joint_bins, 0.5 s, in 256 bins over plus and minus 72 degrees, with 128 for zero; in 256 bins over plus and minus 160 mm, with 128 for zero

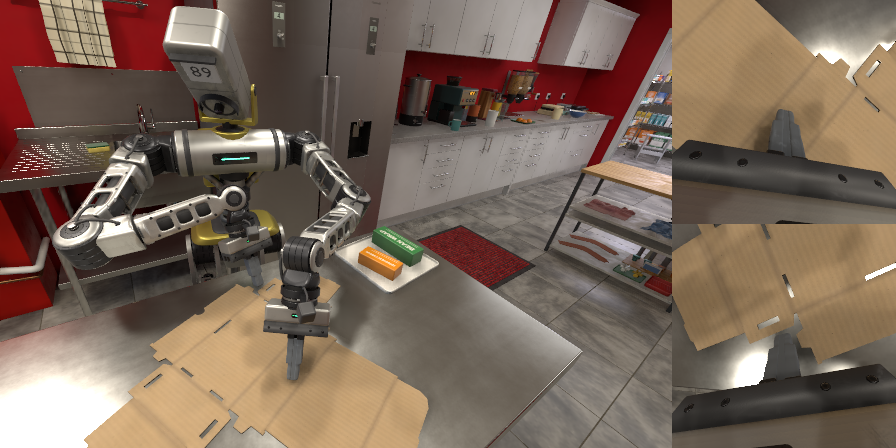R joints 71 22 -79 123 -125 95 70, 372 -1 985, 35 17 -92, 41 -91 -1, 0. L joints 77 9 -73 59 -119 70 22, 639 11 988, 42 -20 -88, -43 -90 0, 0. Torso joints 453. Base. Camera 979 -97 1495, -78 38 -49, 39 92 8

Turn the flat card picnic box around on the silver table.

124 166 135 148 135 116 107 0 125 138 127 152 125 133 141 1 128 128 128 128
